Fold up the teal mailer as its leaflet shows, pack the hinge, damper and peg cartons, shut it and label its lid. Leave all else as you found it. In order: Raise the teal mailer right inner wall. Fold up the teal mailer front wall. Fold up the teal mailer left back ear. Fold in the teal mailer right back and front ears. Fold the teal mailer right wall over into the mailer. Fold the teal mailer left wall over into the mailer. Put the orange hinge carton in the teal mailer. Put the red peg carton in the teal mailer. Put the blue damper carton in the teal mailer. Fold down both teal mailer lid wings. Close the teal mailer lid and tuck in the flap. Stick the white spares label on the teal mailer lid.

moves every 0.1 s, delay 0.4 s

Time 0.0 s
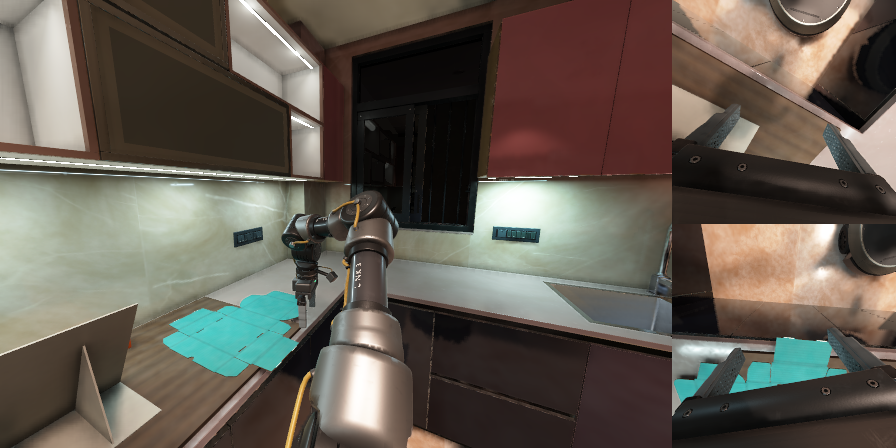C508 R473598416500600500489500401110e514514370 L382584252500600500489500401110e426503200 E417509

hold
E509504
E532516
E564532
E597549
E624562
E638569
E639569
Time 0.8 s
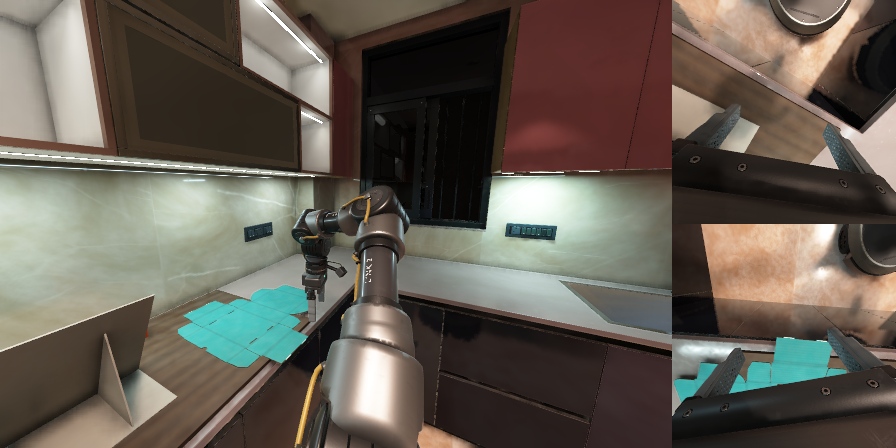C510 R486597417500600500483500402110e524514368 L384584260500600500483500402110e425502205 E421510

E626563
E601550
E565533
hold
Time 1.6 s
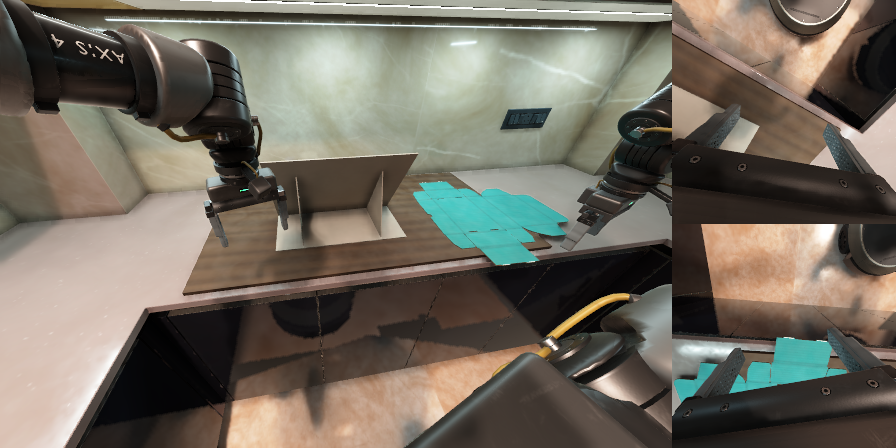C537 R645587351500600500410500456110e628503292 L458573341500600500410500456110e438491275 E475538

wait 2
R500497500 L500498500
R500492500e500492500 L500492500e500492500
R500485500e500485500 L500485500e500484500
R500478499e500479500 L499478499e500478500
R499473499e498476500 L499473499e501477499
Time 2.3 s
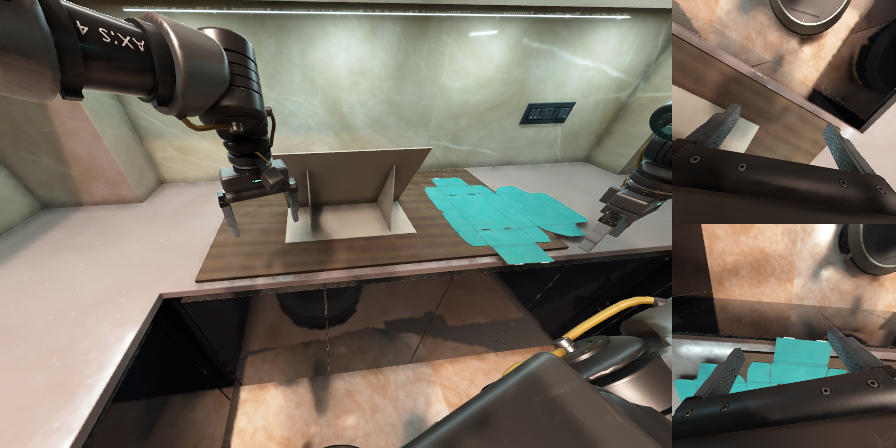C538 R647586349500600500410500457110e629503290 L460572342500600500410500457110e438491276 E476538

R499473500e498476500 L500473500e501477499
R500476500e499477500 L500476500e501477499
R500479500e500479500 L500480500e500479500
R500479500e500479500 L500480500e500479500
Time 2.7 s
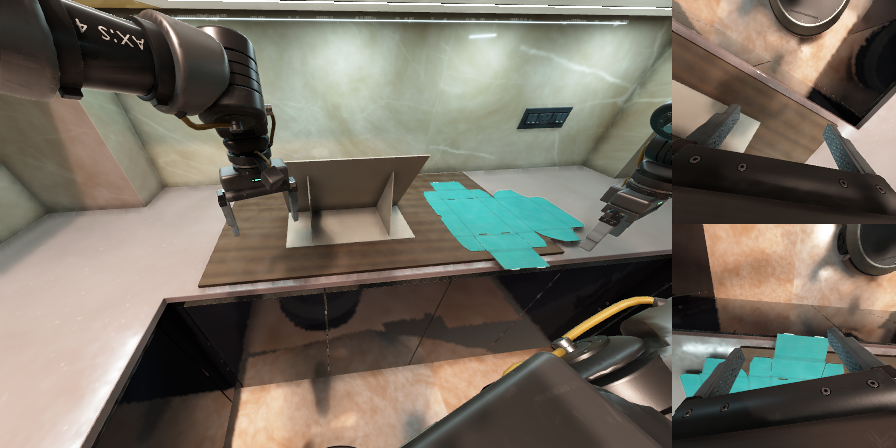C538 R647585349500600500410500457110e629502290 L460571342500600500410500457110e439491276 E476538

R499478500e500479500 L500479500e500479500
R499478500e500479500 L499479499e499479500
R500479500e501479500 L499479499e499479500
R500479500e500478500 L500479499e500478500
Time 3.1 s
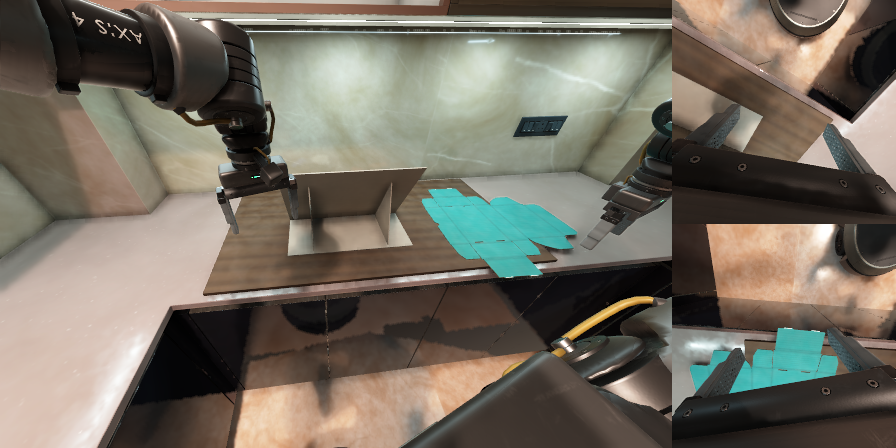C538 R647585349500600500410500457110e628503290 L460571342500600500410500457110e439492276 E476538

R500479500e500478500 L500479500e500478500
R500479499e501479500 L500479500e500479501
R500482499e502481499 L500482500e498480502
R499487500e502485500 L500488500e498484502
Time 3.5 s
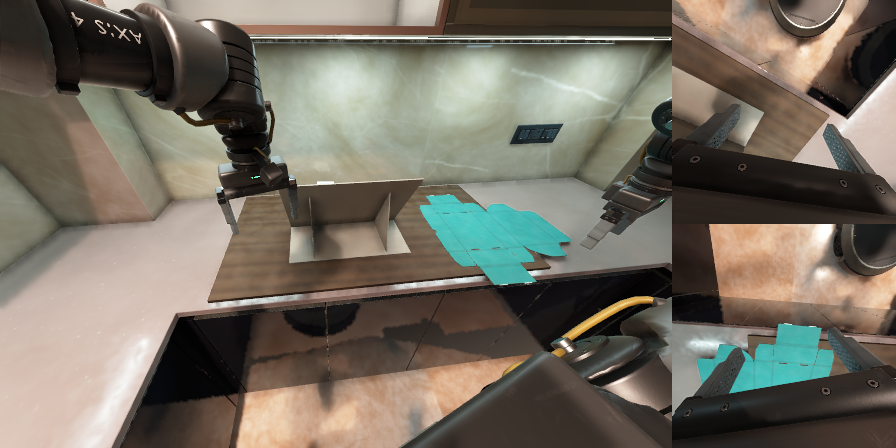C538 R647585349500600500410500457110e628502290 L460571342500600500410500457110e439491276 E476538

R499495500 L499495500
L499499500
hold
hold
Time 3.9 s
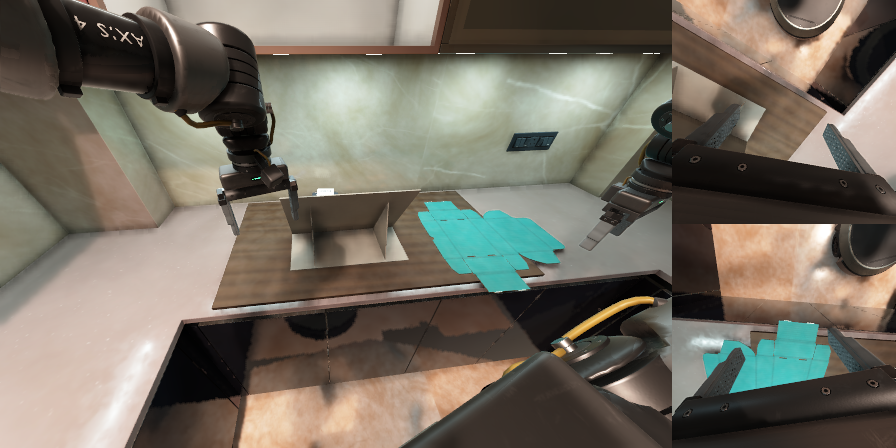C538 R647586349500600500410500457110e629503290 L460572342500600500410500457110e439492276 E476538

hold
R500499499
E512501
E537503
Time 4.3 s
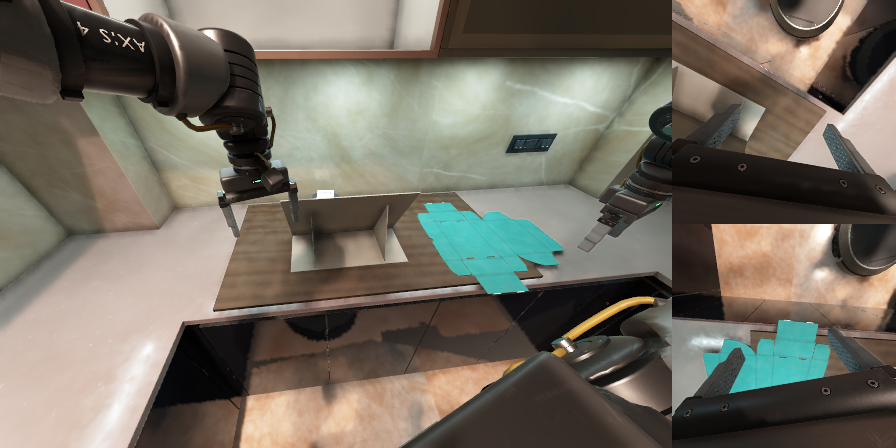C538 R647587349500600500410500457110e629503290 L460573342500600500410500457110e438491276 E476538

E571506
E602509
E621510
E625511
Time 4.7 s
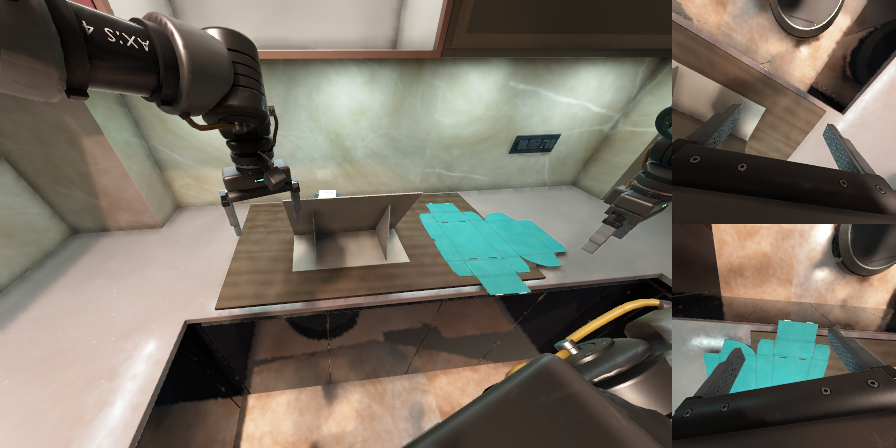C538 R650586346500600500409500459110e631503287 L462572343500600500409500459110e439491278 E477538

E611510
E583507
hold
hold
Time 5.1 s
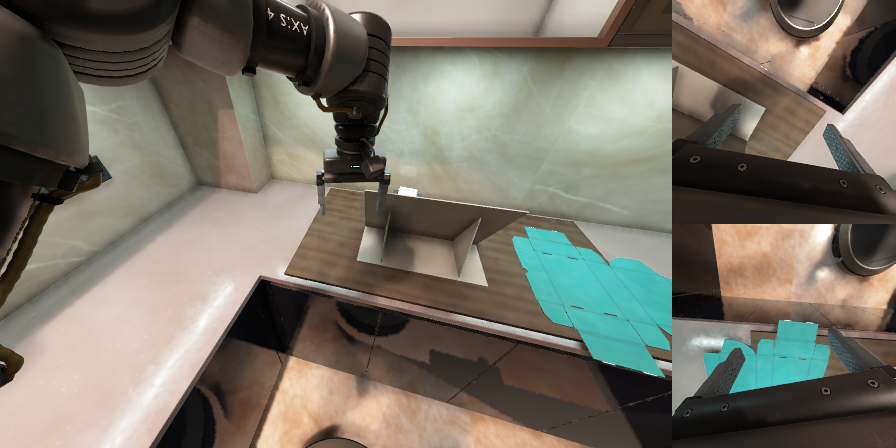C540 R687586261500600500400500507110e642502218 L520572347500600500400500507110e469490300 E505541

hold
hold
hold
hold
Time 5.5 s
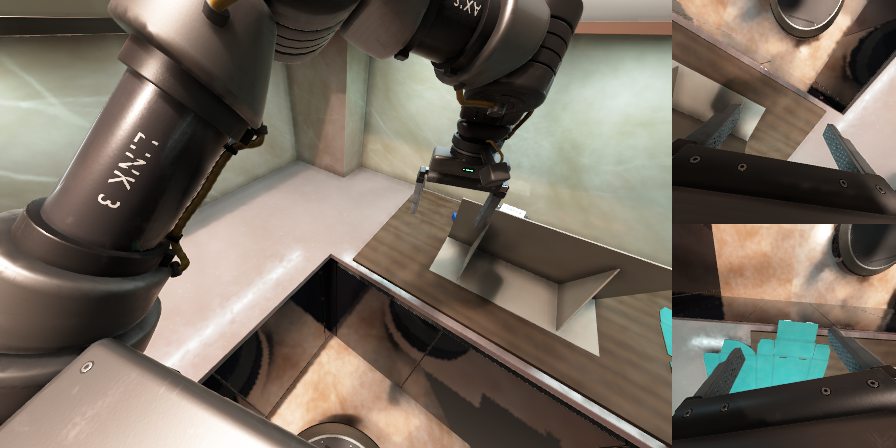C542 R688585207500600500406500535110e634501179 L552571336500600500406500535110e490490306 E522542

hold
B500500499
B500500495
B500500488
B500500481
B500500474
R500500498 L501500499 B500500467
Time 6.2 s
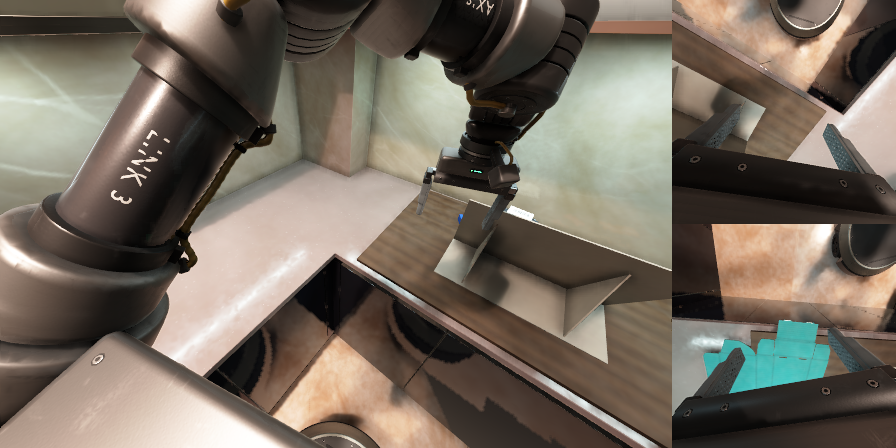C542 R688585206500600500406500535110e633501177 L553571336500600500406500535110e491490306 E522542

L501500499 B500500460
B500500455
B500500449
R500499499 B500500444
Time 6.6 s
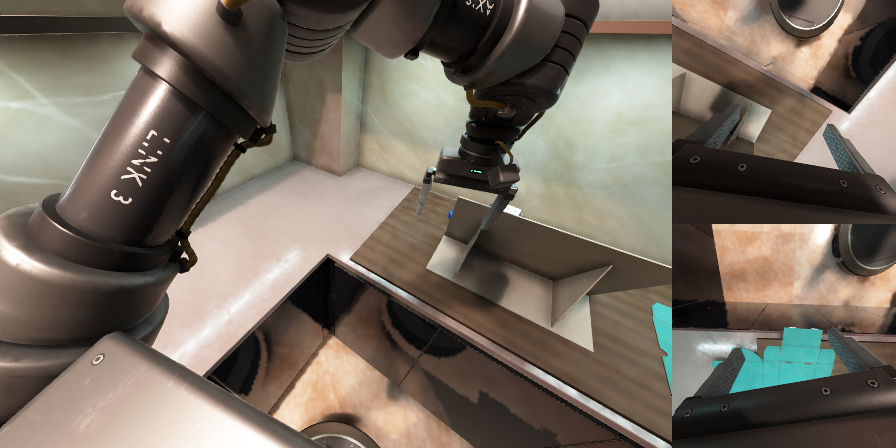C542 R688585206500600500406500535110e633501178 L553571336500600500406500535110e491490305 E522542

L500499499 B500500438
R500500498 B500500434
B500500429
R499500499 L500500499 B500500426
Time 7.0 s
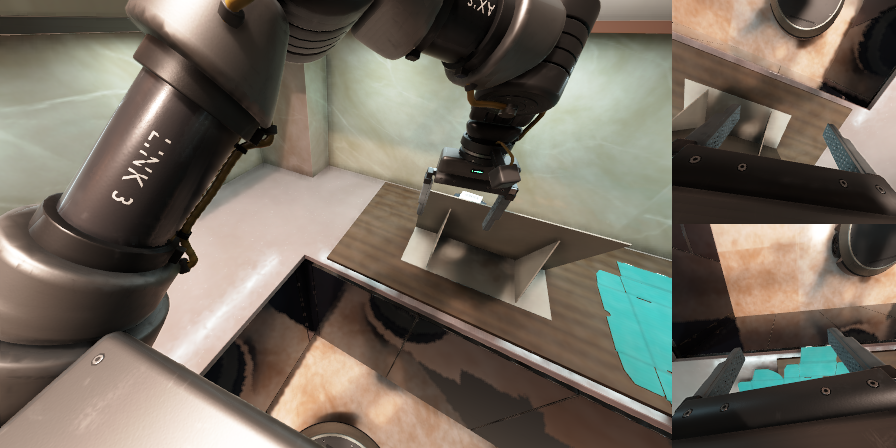C542 R688585206500600500406500535110e632501174 L553571336500600500406500535110e493490305 E522542

B500500423
B500500420
R499499499 B500500419
B500500415
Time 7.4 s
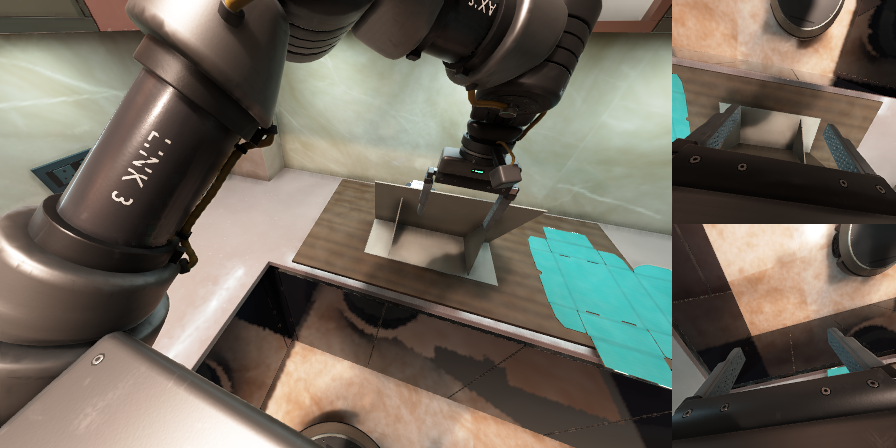C542 R688585205500600500406500535110e633501177 L553571335500600500406500535110e491490305 E522542

B500500414
B500500414
B500500414
B500500416
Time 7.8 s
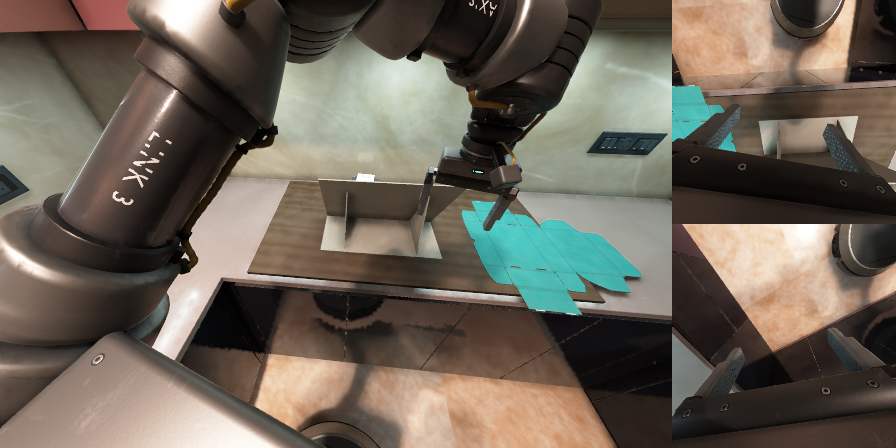C542 R688585205500600500406500535110e633501177 L553571335500600500406500535110e491490305 E522542

B500500418
B500500418
B500500420
B500500424
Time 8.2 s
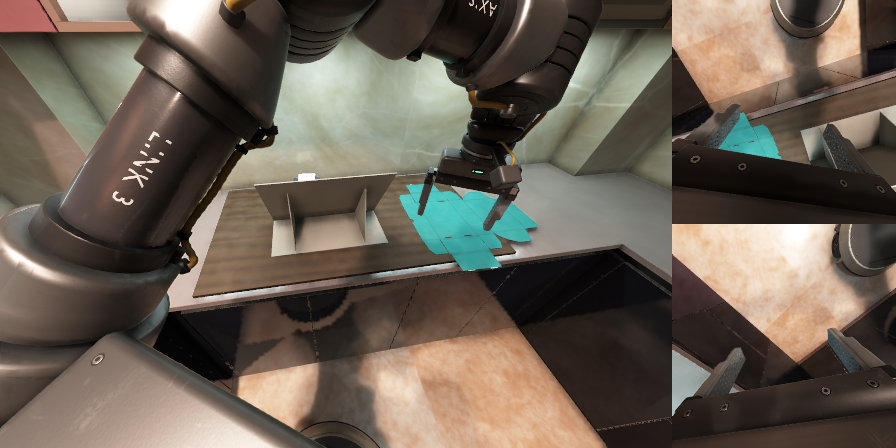C542 R688585205500600500406500535110e633501177 L553571335500600500406500535110e491490305 E522542

B500500428
B500500433
R499499501 B500500437
B500500442
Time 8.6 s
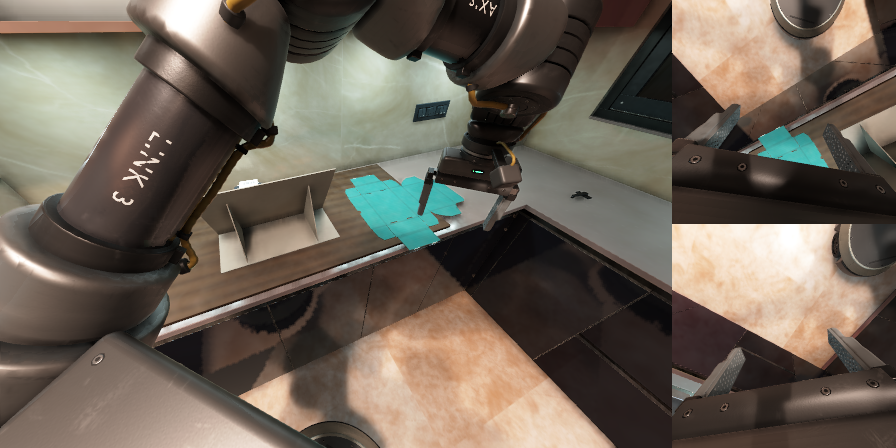C542 R688585205500600500406500535110e633501177 L553571335500600500406500535110e491490305 E522542

B500500447
R500500501 B500500453
B500500459
R499499502 L498500501 B500500466
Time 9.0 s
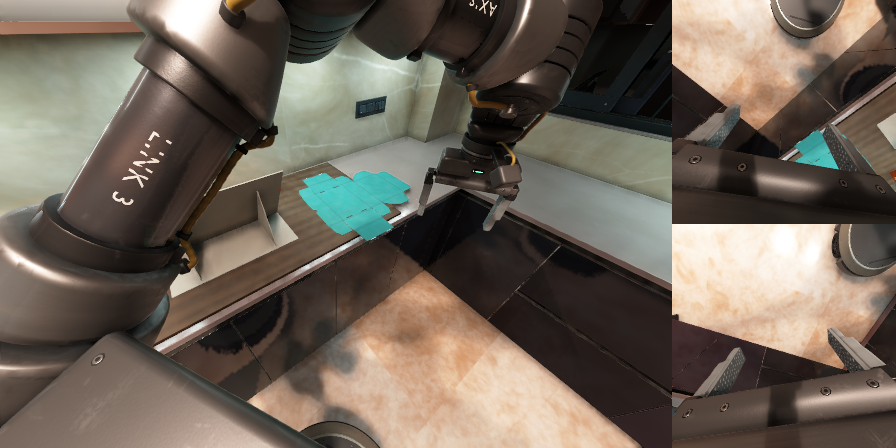C542 R688585205500600500406500535110e632501175 L553571335500600500406500535110e493490305 E522542

B500500472
B500500479
B500500486
R500500502 L499500501 B500500493
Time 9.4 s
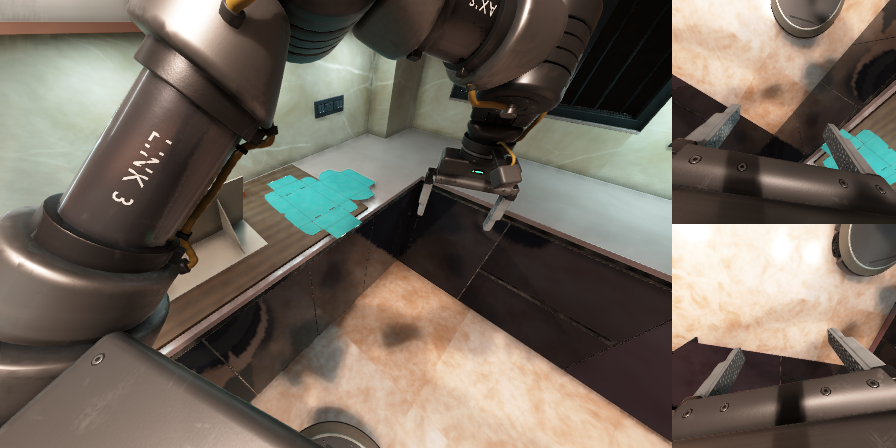C542 R688585206500600500406500535110e633501178 L553571336500600500406500535110e491490306 E522542

B503500501
B510500508
B521500517
B531501525
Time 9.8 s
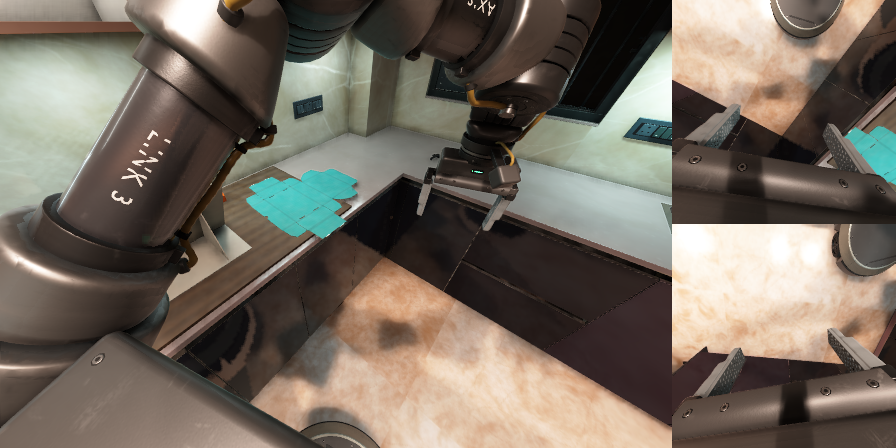C542 R688585206500600500406500535110e633501178 L553571336500600500406500535110e491490306 E522542

L501502506 B540501532
R501500506 L500502506 B549502537
B556502542
B561502546
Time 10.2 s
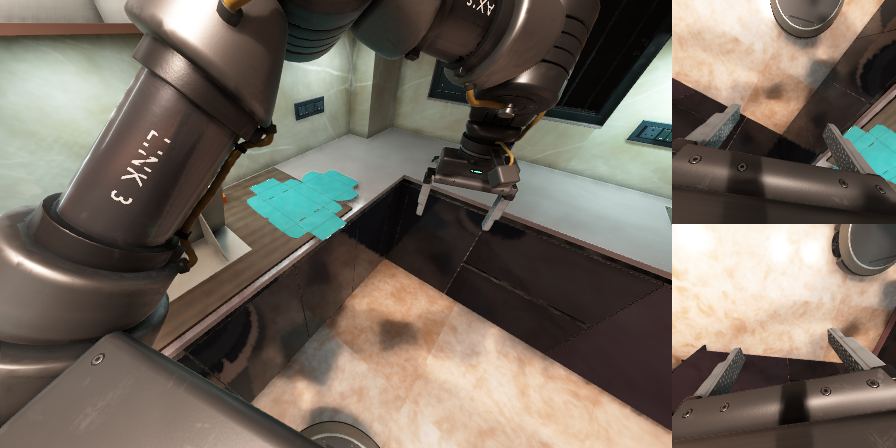C541 R688585207500600501406500535110e634501180 L553571336500600501406500535110e491490307 E522542

B565503548
B568503553
R499500503 L499501503 B567503552
B567503550
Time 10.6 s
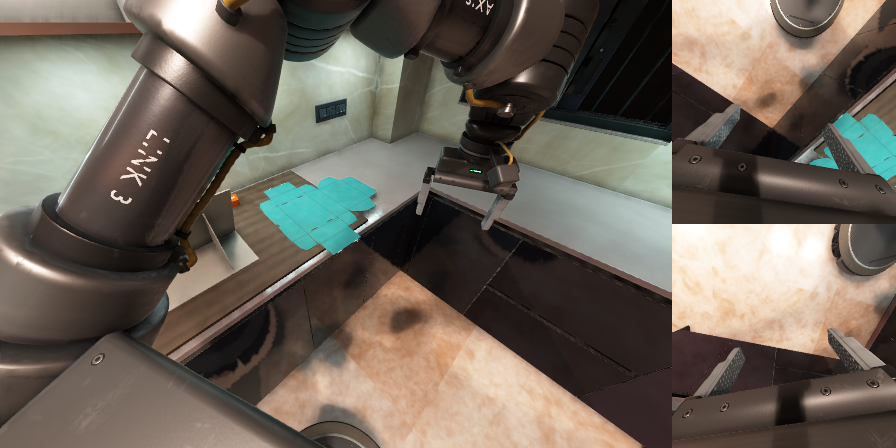C542 R688585207500600500406500535110e633501179 L553571336500600500406500535110e490490306 E522542

B566503550
B560503545
B554503542
B547502535
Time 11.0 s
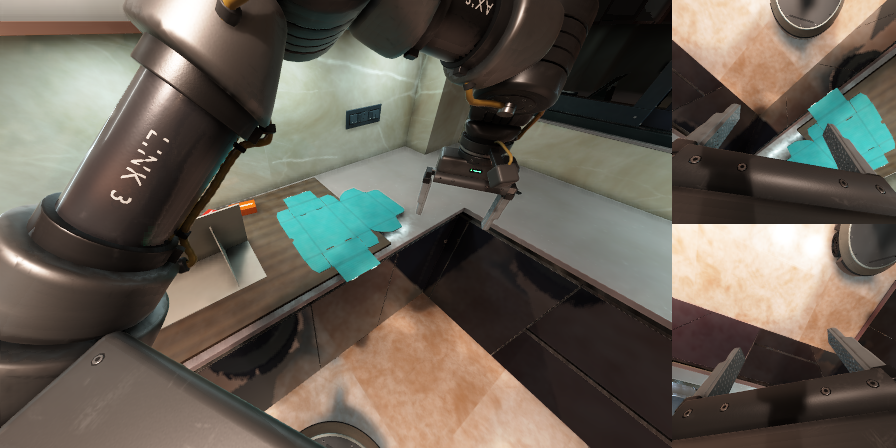C542 R688585206500600500406500535110e635501184 L553571336500600500406500535110e490490309 E522542

B540501528
B530501521
R499499496 B519501515
L500498495 B509501507
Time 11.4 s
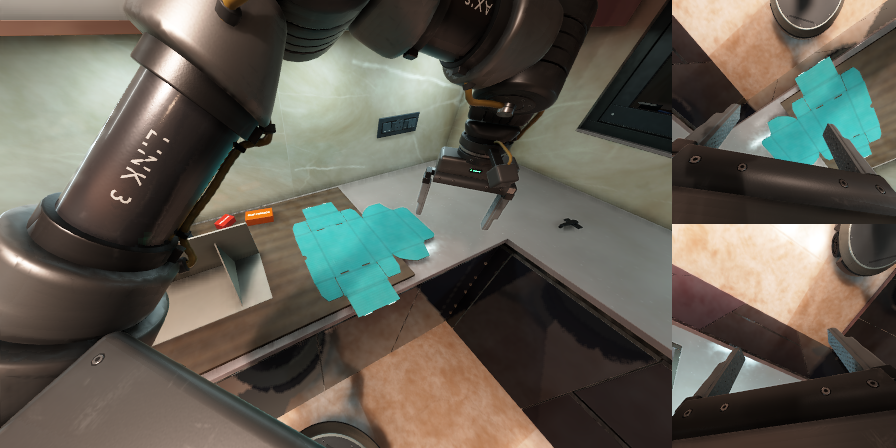C542 R688585206500600500406500535110e633501177 L553571336500600500406500535110e490490305 E522542

L499498495
hold
hold
R500500501
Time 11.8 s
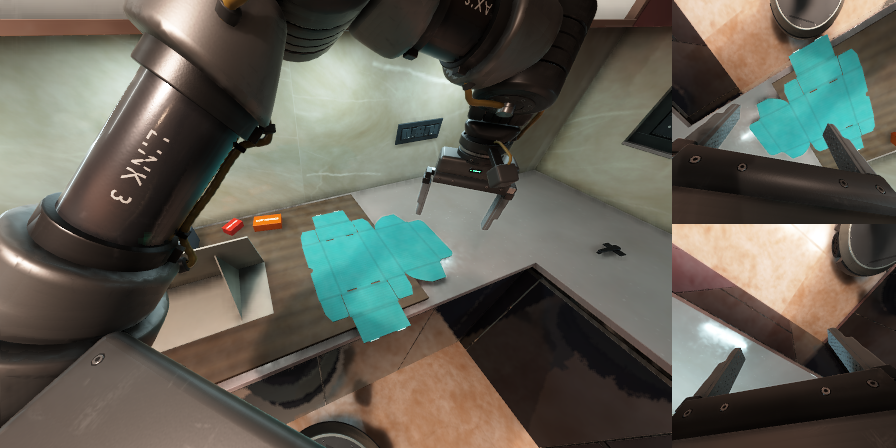C542 R688585206500600499406500535110e633501177 L553571336500600500406500535110e490490304 E522542

hold
hold
hold
hold
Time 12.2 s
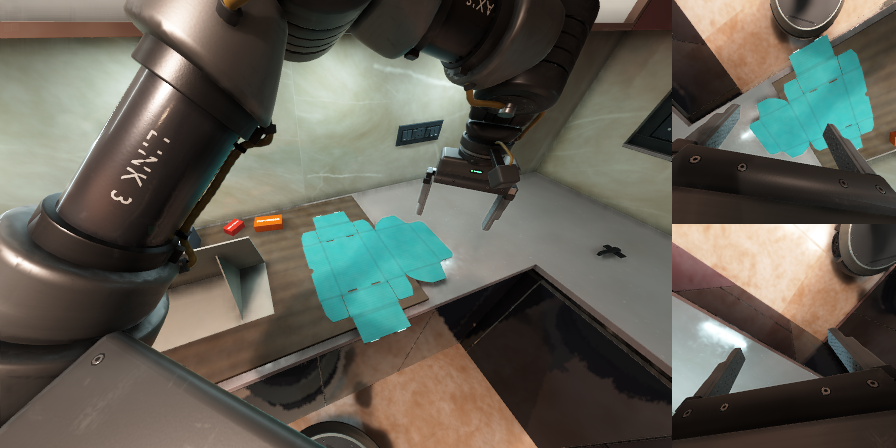C541 R688585206500600500406500535110e633501179 L553571336500600500406500535110e491490306 E522542

R499501499 B500500500
R498507501500498501500
R494519504501494502500
R489534507503488504500
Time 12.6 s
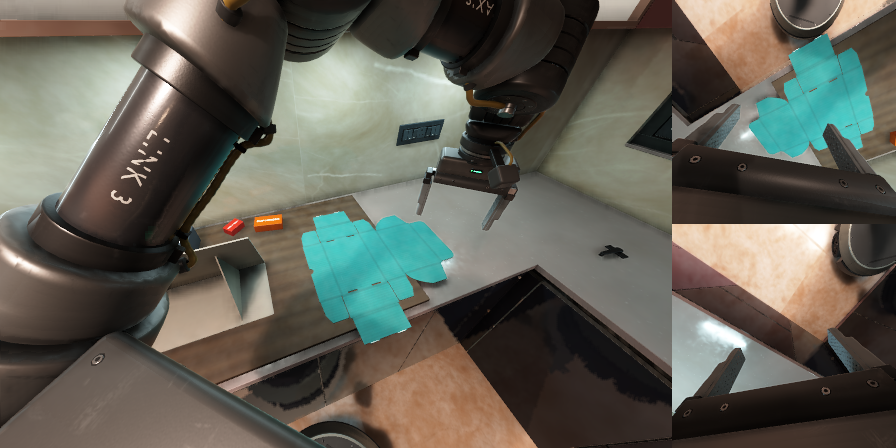C542 R688585206500600500406500535110e633501178 L553571336500600500406500535110e491490306 E522542

R482549513506482505500e513532486
R474561522508477507500e516542485
R463570535510472507500e519550489
R453572549512467506500e520556494
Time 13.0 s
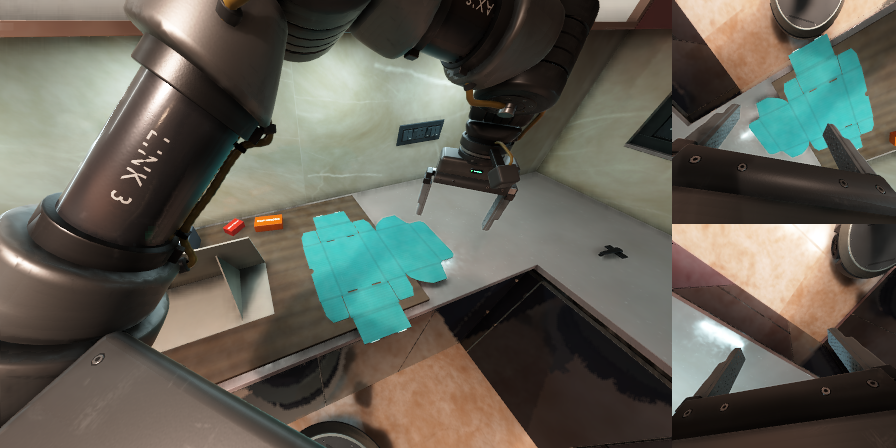C542 R687588206499600500405499532110e634503177 L553571336500600500406500535110e491490305 E522542

R441569564516462506500e521562502
R429561577520459505500e520564510
R420548584522458503500e519562522
R412532587524457501500
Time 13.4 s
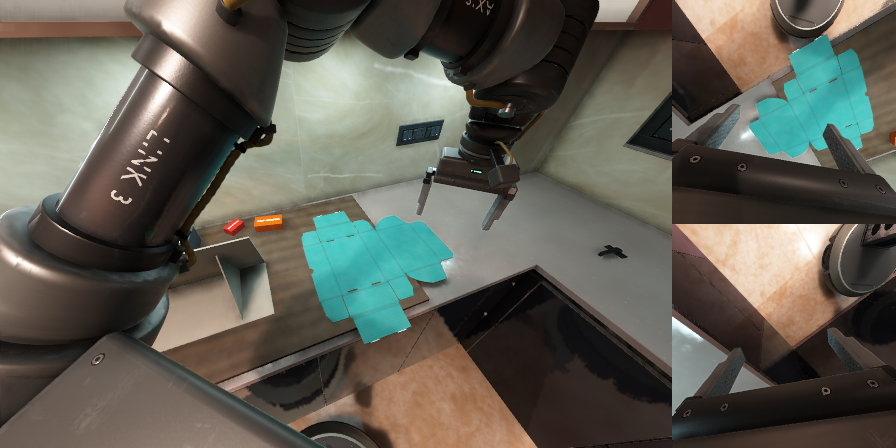C542 R674616218486599510401487494110e642525172 L553571336500600500406500535110e491490306 E522542

R407517584526458500500
R408504575526461499500e512543542
R412492564525464498500e509533545
R418484552524467498500e507522546
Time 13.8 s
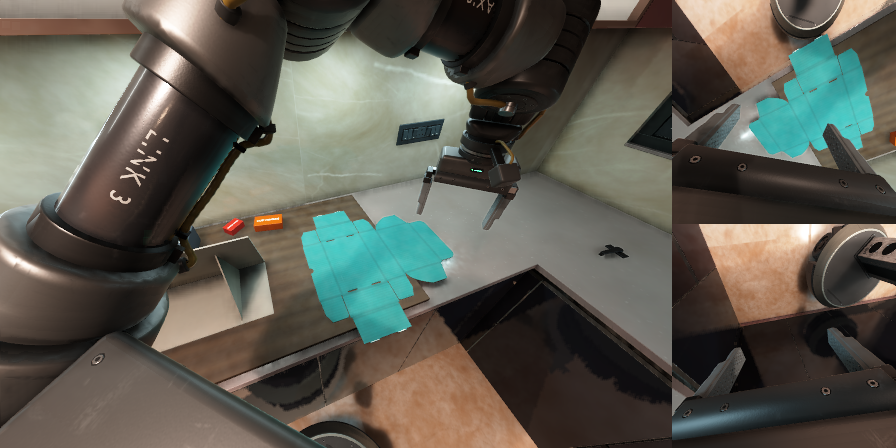C542 R649637244472593522418489444110e649544176 L553571336500600500406500535110e491490306 E522542

R431483537520473498500e504517540
R444483526517478498500e502512533
R460487516512485499500e501507523
R477492508507491500500
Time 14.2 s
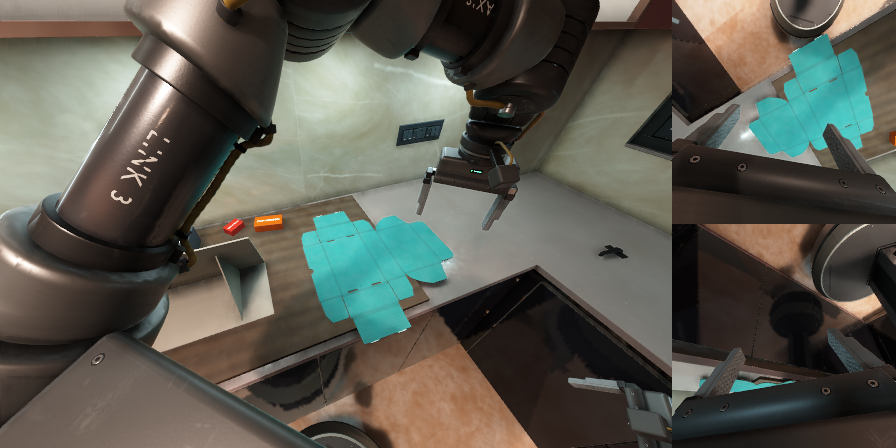C542 R606640277455582534468521408110e654565199 L553571336500600500406500535110e491490306 E522542

R490496503503496500500
hold
hold
hold
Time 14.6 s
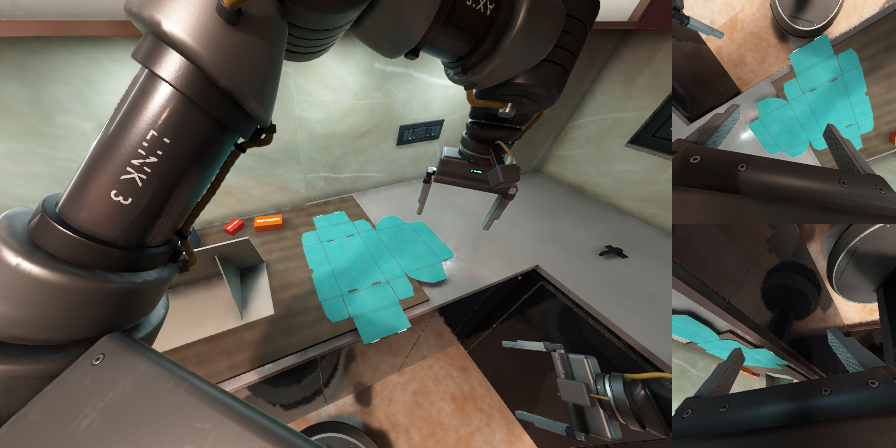C542 R586635286447576537494540409110e655569208 L553571336500600500406500535110e491490305 E522542

R493501506499500497460 L486499502500487500460
R486501512498499493500 L472498503500474500460
R479501517497497491500 L457496505500461501460
R477501520496497490500 L449496507500454501460
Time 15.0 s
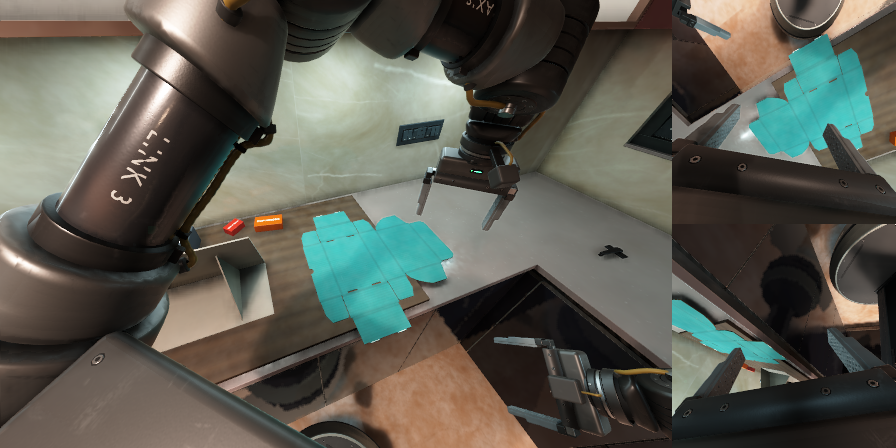C542 R583634287445575537497543410110e654569210 L553571336500600500406500535110e491490306 E522542

R474501522495497489500 L445496507501449501460
R473501523494496487500 L446496506501449501460
R472501524494496486500e473491582 L446495505501448502460
R471501525494496486500e467481581 L446495506501448502460
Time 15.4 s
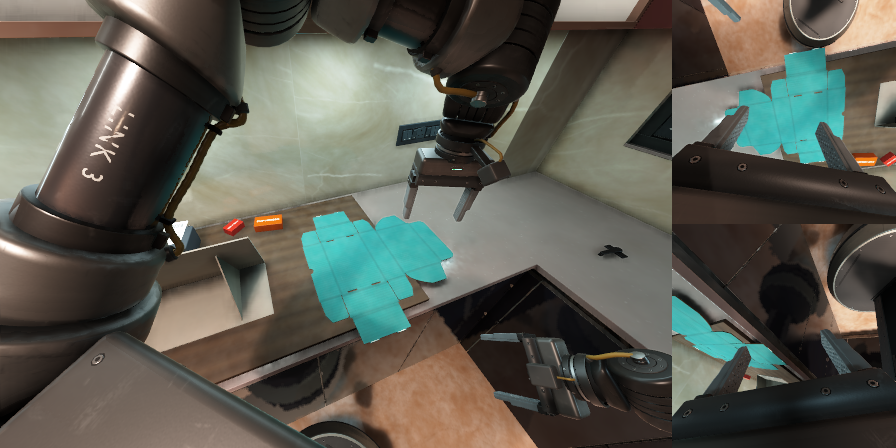C542 R576634293453582533504539408079e652572227 L538570337499600500401499487074e477486313 E522542

R471500525494495487500e461470576 L447496507501448502469
R471500524494495487500e454465571 L448496507502449502500
R472500523494496487500e450462563 L450495506503449503500
R473501522494496488500e446461555 L451495506503449503500e463495498
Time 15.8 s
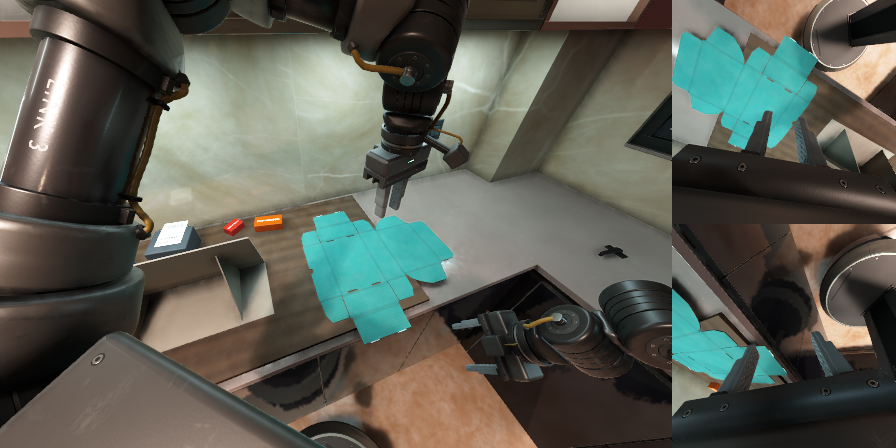C542 R566635301465590525514532406070e645572251 L518569339498600501429499430024e461485319 E522542

R476503521494496489500e447467545 L452494507504449503500e465492492
R478505519494496490500e449479536 L451493507505449503500e465495492
R480508516495496492500e455487528 L451491506506450503500e465495490
R484511514497497493500e461490521 L451491505506452502500e466492485
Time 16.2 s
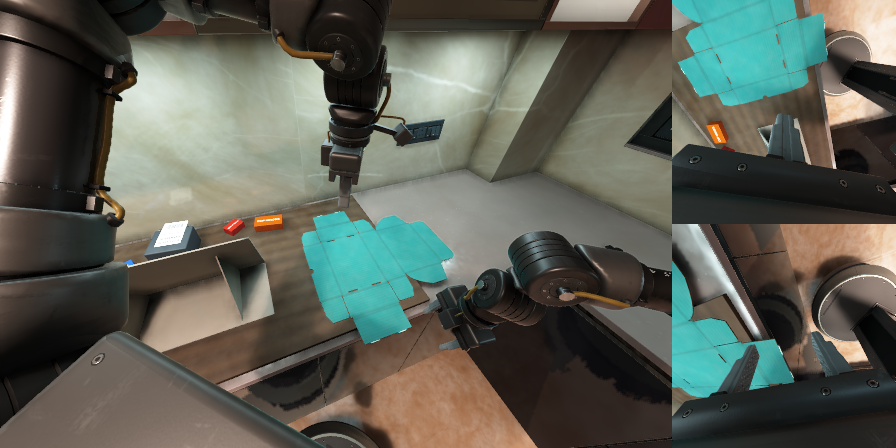C542 R554635311481597515525520405070e627559279 L497567341494600501494501400000e443485323 E522542

R489513510498498495500e471497514 L455491504506457502500e469493485
R494513505499499497500e482504509 L462492503505464501500e473498490
R497514502 L472494503504472501500
R499514501 L480495502503480501500
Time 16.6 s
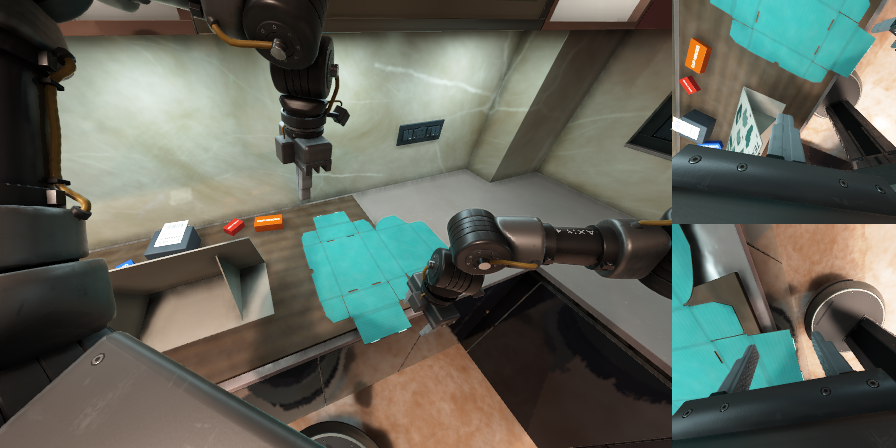C542 R546638318494600507532509406070e606548295 L477564344490599502561508421000e428483320 E522542

R500509500500500500500 L489498501502489501500
R501504500 L496499500
hold
L500499500500500500500
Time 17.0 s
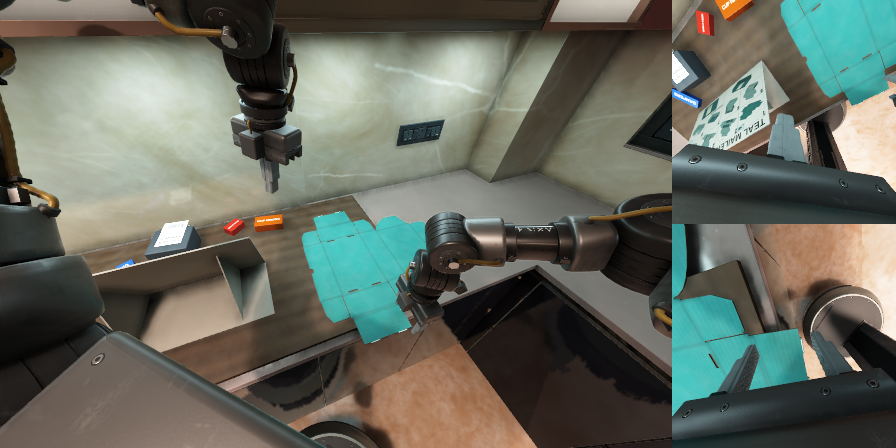C542 R543644321498600506534506406070e597550299 L462561345487599503591513461000e415482315 E522542

hold
L507506502500496500500
L517517505501489500500
L530530510503481500500
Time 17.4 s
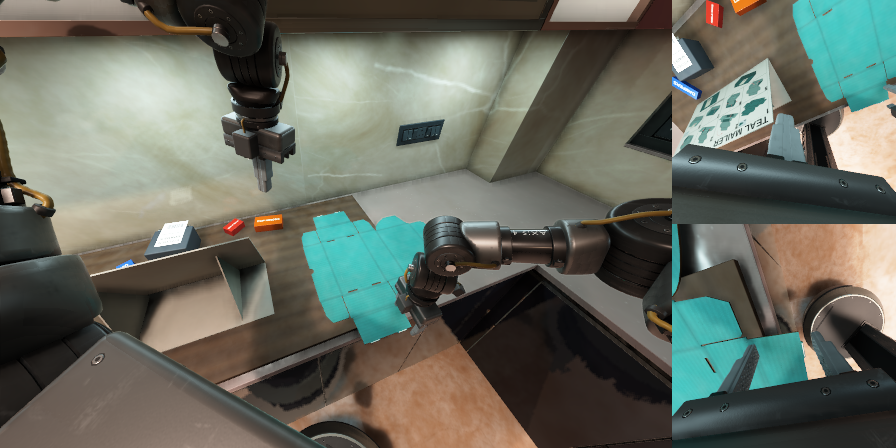C542 R543645321498600506534506406070e596551299 L460561345487599504593514465000e414482314 E522542

R500500501 L540539513504475500500
L546545513504472499500
L548548511503471499500e548526529
L548548508503472498500
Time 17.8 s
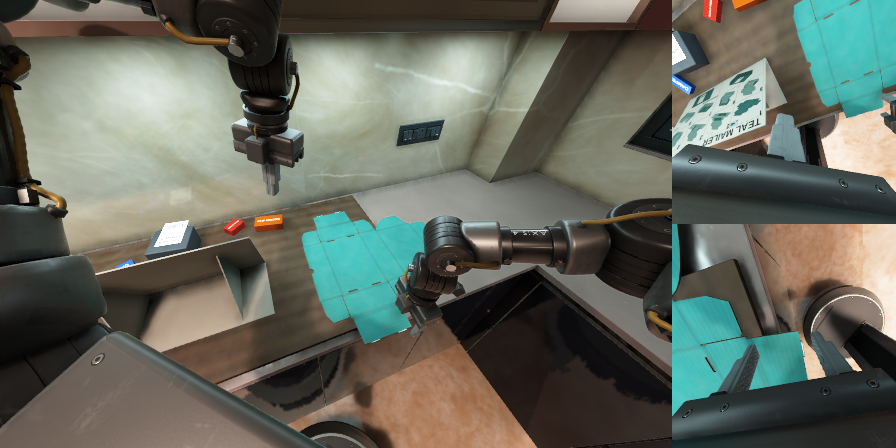C542 R543645321498600506534506406070e597551299 L465565346487599503596514475000e417483317 E522542

L547548506503472498500
L547549504502472498500
L545551504501472497500
L541554507501471495500
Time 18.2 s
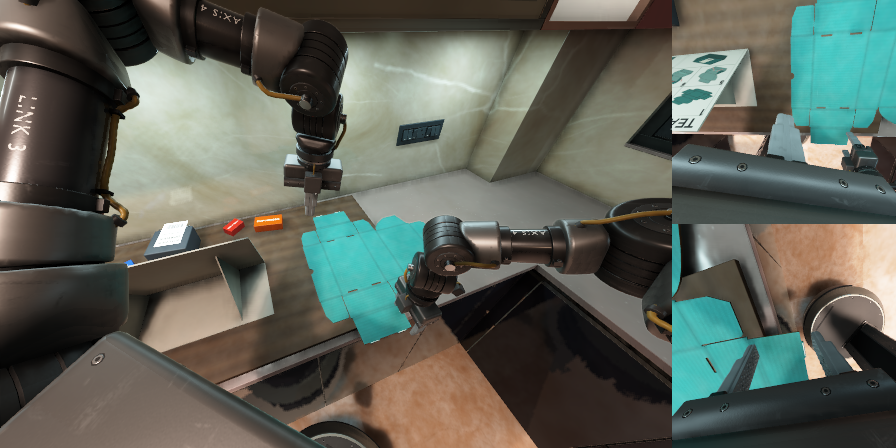C542 R543645321498600506534506406070e596551299 L483583352485599502598514514000e434492329 E522542

L535557511501468492500e520548518
L527559515501464490500
L518560520500462488500
R499499501 L510555520499467489500
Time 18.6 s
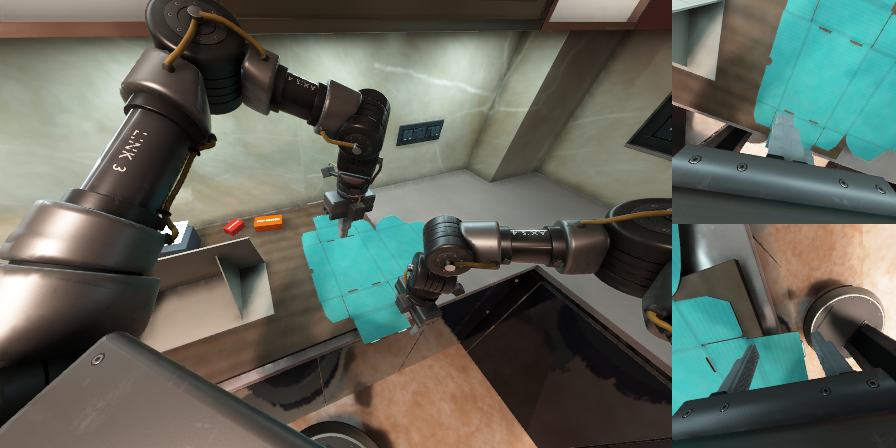C542 R543645321498600506534506406070e596551299 L502604354488599499585511551000e453507339 E522542

L505550517498475491500
L502541511499484494500
L501532505
L501519502501498498500
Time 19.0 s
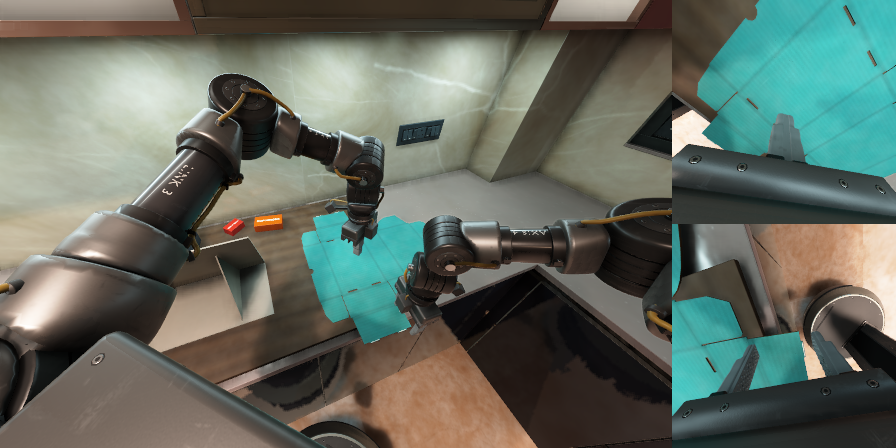C542 R543645321498600506534506406070e596551299 L512628361502600497551502586000e457528347 E522542

L500509501
L499502501
hold
hold
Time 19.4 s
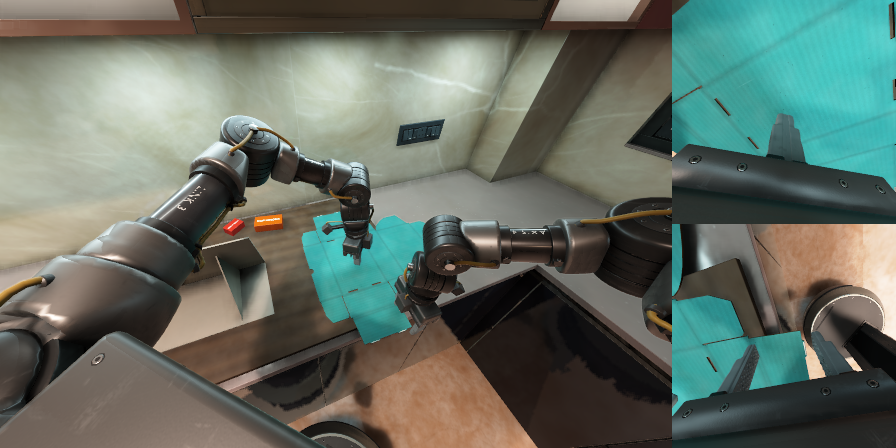C542 R543645321498600506534506406070e596551299 L513644364509599496534500594000e454544350 E522542

hold
hold
R500505501503500501500 L500506500
R500510501506500502500 L500512500e506504499
R500512500507500503500 L500517500e506508499
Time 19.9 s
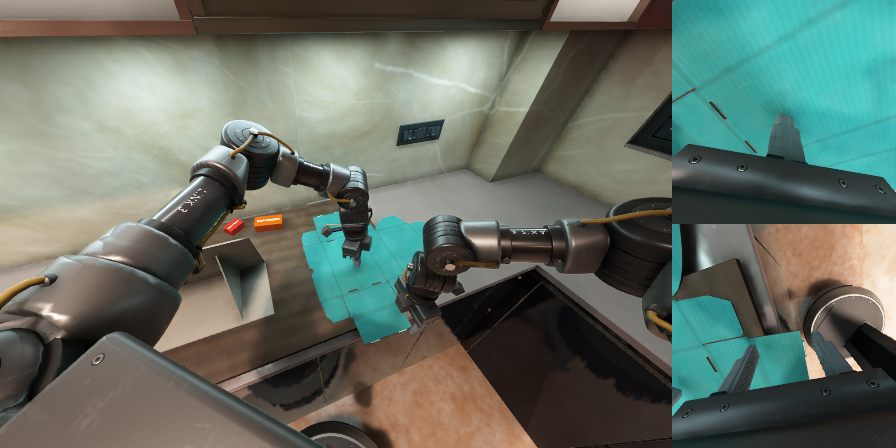C542 R543645321498600506534506406070e596551299 L513645365510599497533499594000e454546351 E522542

R500511501507500503500 L501516500e504509500
R499507504 Le501511500
R497503509 L500513499
R497502512
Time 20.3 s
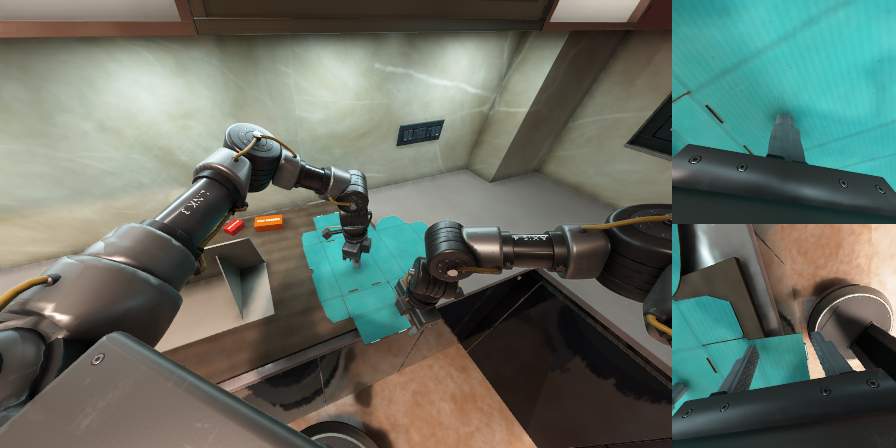C542 R543648321495599512534513407070e599554298 L513649365510599497534499594000e455548351 E522542

R498499512
R499496508499500500500
R499491508498501499500
R499487510496501498500
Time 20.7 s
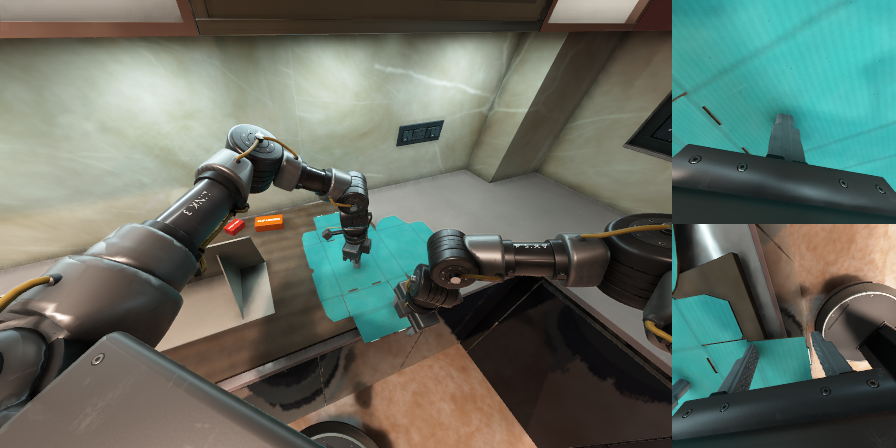C541 R542650324494599516533517407070e600556299 L513648366510599498533498594000e455548351 E522542

R498485512495500498500 L501513499
R497483516494500498500
R496484518494501498500
R495487520495501499500
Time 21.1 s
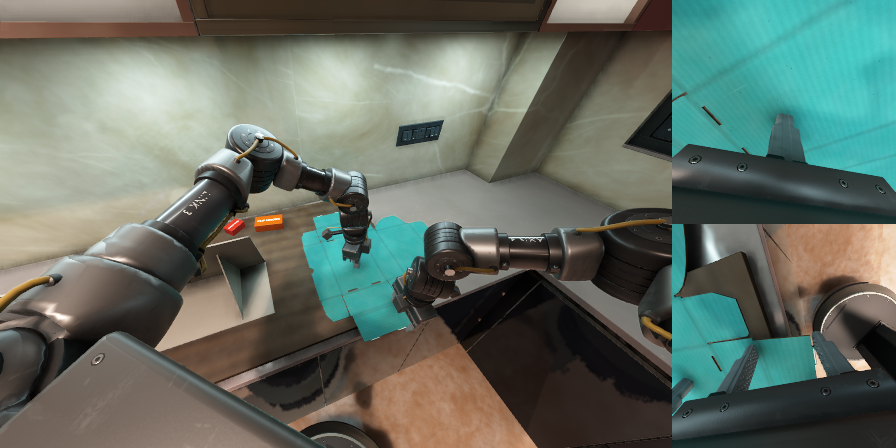C541 R541647325495599512534513407072e597554300 L513648366510599498533498594000e455548352 E522542

R495493517496500499500e483486505
R497497512
hold
R501501504
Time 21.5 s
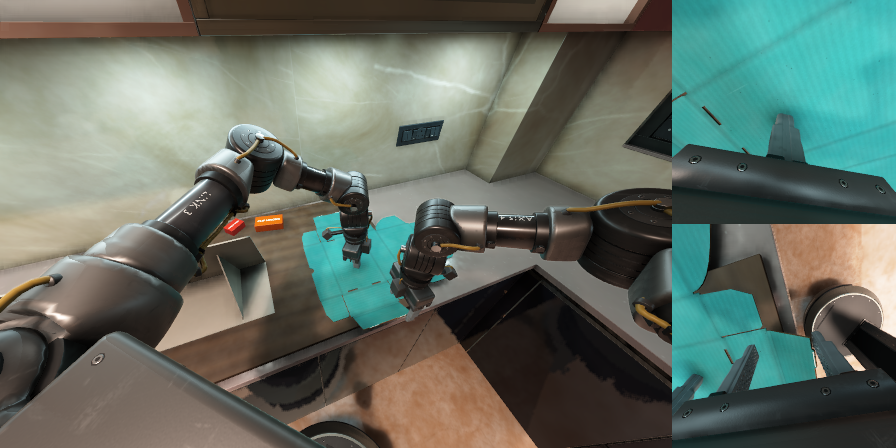C541 R540640329499600503534503406071e592549302 L513648366510599498533498594000e455548352 E522542

hold
hold
hold
R501501503500501500460
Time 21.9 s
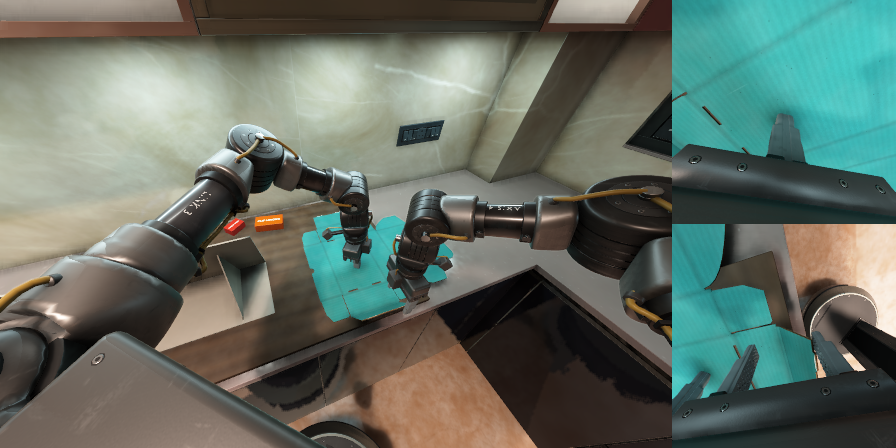C541 R539639332500600500534500406071e587545303 L513648366510599498533498594000e456548352 E522542

R501501503500501500460
R501501503500500500460
R500501504500500500460
R500502503500500500460
R501502503500500500471
